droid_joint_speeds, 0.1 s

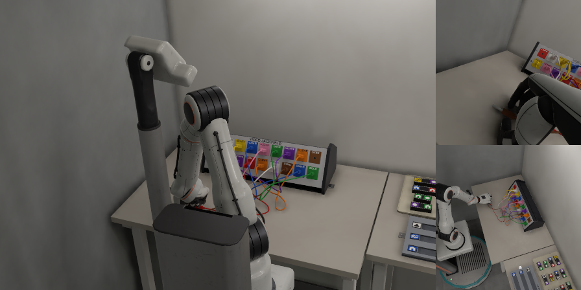R joints -51 18 137 -142 29 170, 427 385 0, 6 27 -96, 98 14 11, 12, tips 25 43 154, 25 91 157, 9 62 105, -14 57 94, -30 56 84. Torso joints 454. Base. Camera -960 -418 1178, 79 36 -50, 38 -92 -7

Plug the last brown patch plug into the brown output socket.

[0.00, 0.00, 0.00, 0.00, 0.00, 0.00, 0.94, -0.008, 0.047, 0.001, 0.005, -0.054, 0.008, 0.000, 0.000, 0.000, 0.000, 0.000, 0.000, 0.000, 0.000, 0.000, 0.000, 0.000, 0.000, 0.00]
